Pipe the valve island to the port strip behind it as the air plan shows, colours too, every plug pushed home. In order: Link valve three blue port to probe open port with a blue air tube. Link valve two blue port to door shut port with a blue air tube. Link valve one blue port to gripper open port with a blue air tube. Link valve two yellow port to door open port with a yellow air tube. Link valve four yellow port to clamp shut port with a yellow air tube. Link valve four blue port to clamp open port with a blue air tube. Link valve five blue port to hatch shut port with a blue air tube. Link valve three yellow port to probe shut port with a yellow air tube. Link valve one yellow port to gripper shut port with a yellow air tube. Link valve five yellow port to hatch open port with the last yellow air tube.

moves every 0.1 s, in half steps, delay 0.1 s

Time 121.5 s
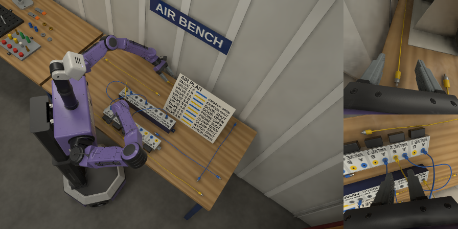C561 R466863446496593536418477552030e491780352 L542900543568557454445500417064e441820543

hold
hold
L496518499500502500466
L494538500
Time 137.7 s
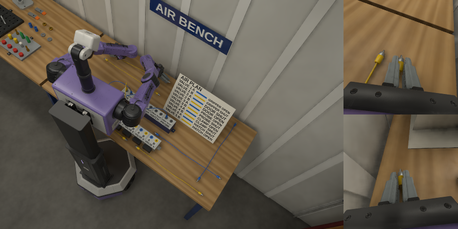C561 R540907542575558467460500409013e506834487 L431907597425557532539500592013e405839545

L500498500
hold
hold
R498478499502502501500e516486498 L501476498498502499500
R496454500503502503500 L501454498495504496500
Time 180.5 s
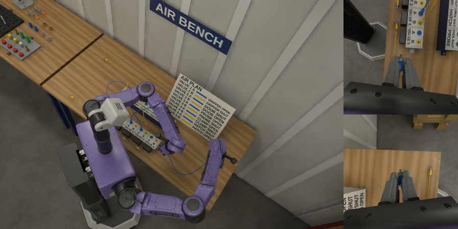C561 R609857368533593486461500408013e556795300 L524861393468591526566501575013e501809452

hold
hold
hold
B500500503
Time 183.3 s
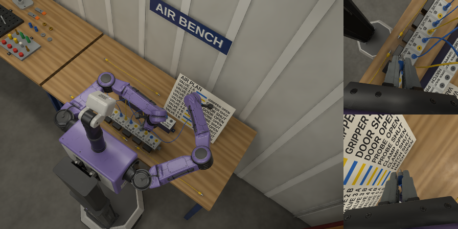C561 R582857442534594503509500400013e569794357 L496861423460591508522501598013e448810464

R484528530502500516500 L495492507491502484500
R473548552504500523500 L493494501487510484500
R463558567505500526500 L492504493484516491500
R452556567504498527500 L498522478487514495500
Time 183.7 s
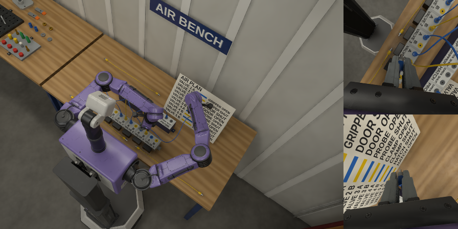C561 R578863448524597504509502400013e567798363 L495860423467594504526505596013e444812468

R442546559501496530500e485538554 L505538465493504491500
R435534545497494533500 L510550465499490480500
R429524537494492536500 L511552472504480469500
R429518532494492536500 L509548484506474464500
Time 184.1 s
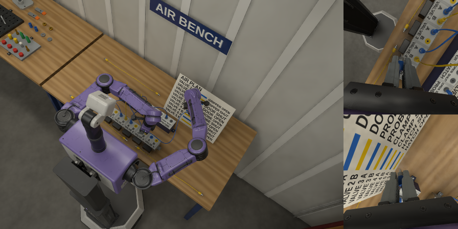C561 R570869456509600504510503401013e565802370 L496866418473596502526505596013e444818468

R431514528493492534500 L509542495506472459500e462574515
R435512524493494534500 L506538500506472459500e457600506
R440510521494494532500 L507534503506472459500e453622494
R442510520494494532500 L509534506506470459500e451630483
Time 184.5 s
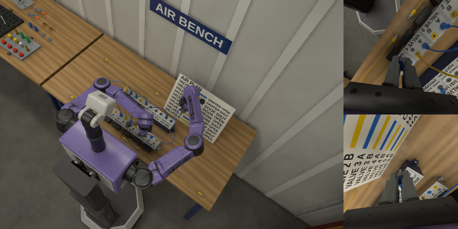C561 R559872461489599500514501401013e562806377 L498873417495600502511498599013e439830470

R443510518494492530500 L508532507507470460500e448624473
R443510518493492529500 L508532512507470460500e445618465
R444512516493492527500 L508530512507470460500e442612457
R444514516493494527500 L510530513506472459500e437610447
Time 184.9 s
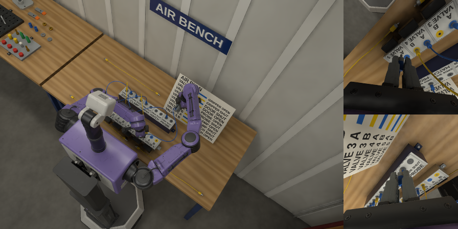C561 R549873464472596495518500402013e559810382 L499879419517598507494494600013e430851466

R445514515493494527500 L512530513506472459500e432608434
R445518515493494527500 L516532515506472457500e427608419
R445520513493494527500 L517534516508472458500e420608397
R444530510496494526500 L525538519508472458500e417608368
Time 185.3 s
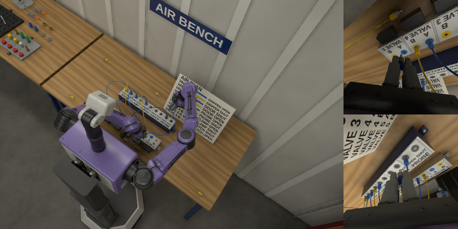C561 R540876466458590490522499402013e554815388 L501884421538592514476495597013e419869456

R448538507495496524500 L530542521507474460500e417600336
R453550505497498518500 L538548524507478466500e429580327
R459556501497498514500 L542552525507484473500e450554340
R468554498 L539548520505490483500e472530381
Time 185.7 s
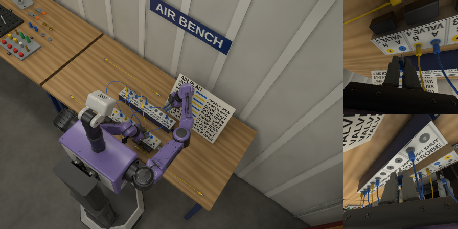C561 R531884467446583486524500403013e548823393 L507892425555580524461499592013e405888426

R477544497 L533540515e490516423
R488528497 L522524509502498494500
hold
hold
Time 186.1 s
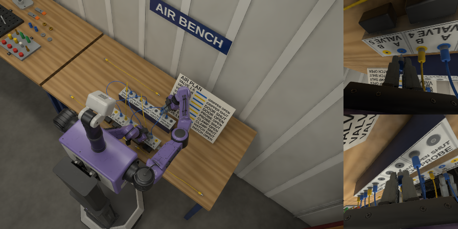C561 R528890467445582486525500403013e547826394 L511897428558577526459500591013e404890417

hold
L501500498
hold
hold
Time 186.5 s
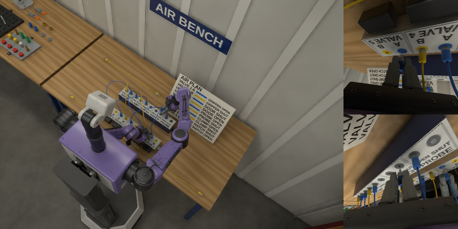C561 R528890467445582486525500403013e547826393 L512897428558577526459500591013e404890417

R500502500 L500502500498500506500e510500496
R502506501 L498504499496500509500e517500490
L498506499496500509500e516502481
R502506501 L498508499e510502476
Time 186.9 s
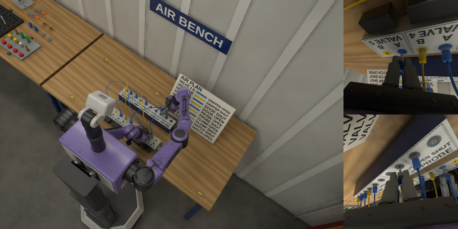C561 R528890467445582486525500403013e547826394 L512897427556579525459500591013e405890416

R499508502 L500510500e502502479
R500514500 L500514500
R500518500 L500516500
R500522500 L499520497
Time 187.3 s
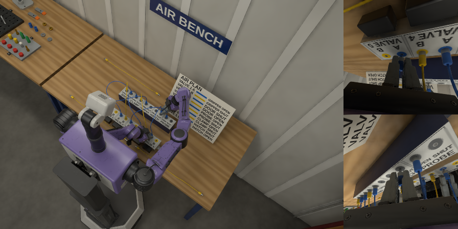C561 R528892467445582486525500403013e546827394 L512899428554580525459500591013e406890413

R500524500500500500500 L499524497
R500526500 L501528498
R500526500 L501528498
hold
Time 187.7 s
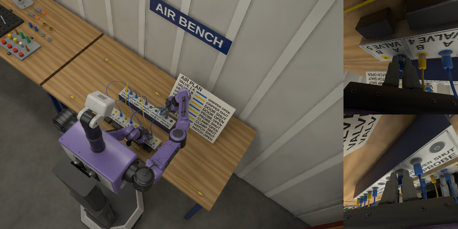C561 R528894467445582486524500403013e545829395 L512901428556579526459499591013e404890411

R500508500 L501508498
R500498500 L501500498
R500496500 L501498498
hold
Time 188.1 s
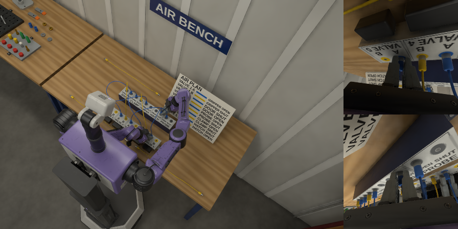C561 R528894467445582486525500403013e546829394 L512901428555580525459499591013e404890412

L499496497497500501500
hold
hold
hold
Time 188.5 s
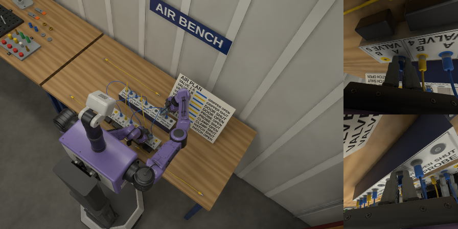C561 R528894467445582486525500403013e546829394 L512901428554580525459500591013e405890412

R500496500502500501513 L499498497500500500513
hold
hold
L500500500
R506490502498500499500 L496488499
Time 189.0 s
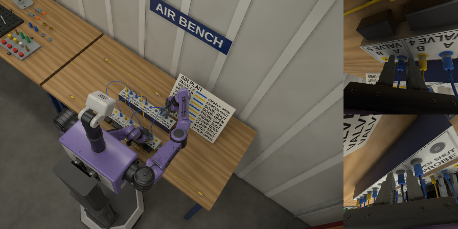C561 R528893467445582486525500403026e546828394 L511901427554580525459500591026e405890412

R516468504497502497500 L485466494499502502500
R528438505495506491500 L471438491501506507500
R537416504493512486500 L461414491506512513500
R544404503487516478500 L456400497509518521500
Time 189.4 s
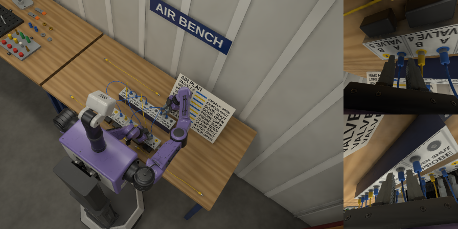C561 R530889468446583486524499403026e546826395 L510896427553581524460500591026e405890414

R546402499484520474500 L455396506513522527500
R542406493481522473504 L457396517514526529504
R537410487478524474500e499446497 L458396529515530532500e574394697
R536414480477524476500 L459396538515532532500e563352710
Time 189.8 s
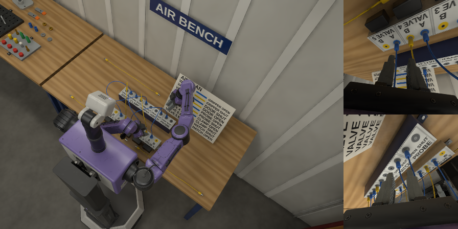C561 R538872468457589484511487401030e547813394 L501878428544586524473487595030e417881440

R533414477477524476500 L459396548517534533500e544320698
R533418472475524475500 L460398557519534533500e522316662
R527420470475524477500 L463400567519534533500e504326620
R524426467475524477500 L465404577519534533500e488340590
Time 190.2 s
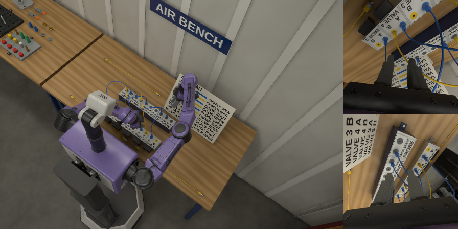C561 R543860464466592479496476403030e547807393 L496864434535590526492476597030e422860464

R523432464477524478500 L468410586519534533500e469352572
R523440459475524475500 L473420599519532533500e459360555
R521446457476524473500 L478430610516532535500e452368539
R518456454475524471500 L483442623516530535500e443376529
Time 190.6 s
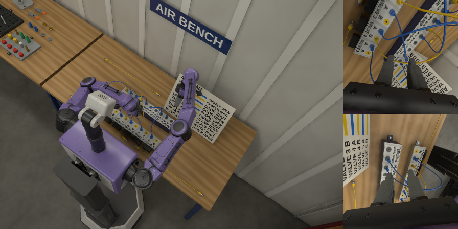C561 R547848459474592470479465409030e546799393 L491849447523592530516465592030e419835477

R513468451476524469500 L488456633516530535500
R509482450478524468500 L494472640515528532500e456414508
R507492449478522468500 L499486644513524531500
R505504450480520468500 L502502647514522529500
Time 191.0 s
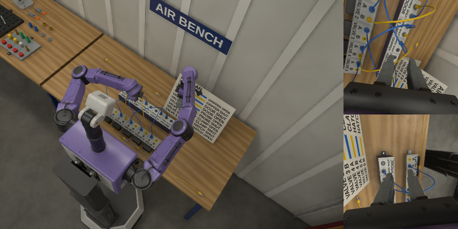C561 R550842451486591461460459418030e546792389 L488841468510593536539463584030e410818481

R501514453481520467500 L502514645514520529500
R498524456483518467500 L502526641514518529500
R497532460483516467500 L504536631512516529500
R494534465486514471500e499494497 L502540613511512526500
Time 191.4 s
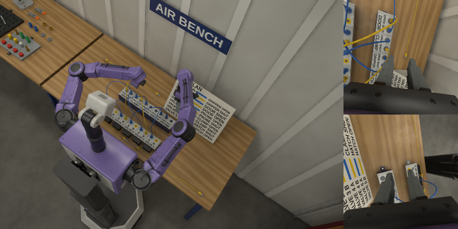C561 R550843443498588453443460428030e546786386 L489842492499591542555466576030e408812481

R494534472488510476500 L502538591511510522500
R495526481492506482500 L501530563509506514500
L502518533505504509500
R498506495
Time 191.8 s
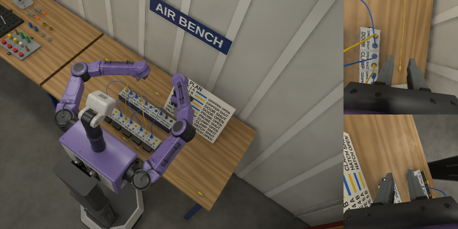C561 R550849438508584446432465435030e546785386 L489849510489588547564470571030e412812480

hold
hold
hold
B501500501
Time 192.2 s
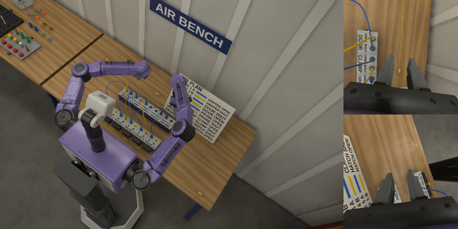C561 R549850438509584446432465435030e546785386 L489849510489587547565470570030e412812480

B507500508
B518500522
R500502506 L500504504 B532501539
L500508511 B543502553
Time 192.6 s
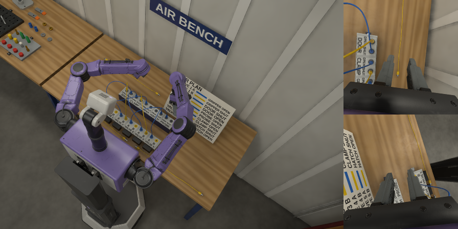C561 R548849448512584447436466431030e548785397 L484848517486587547560469574030e409812484

L499510514 B552503563
R498502510 B558504570
L495500502 B561504573
B560504571
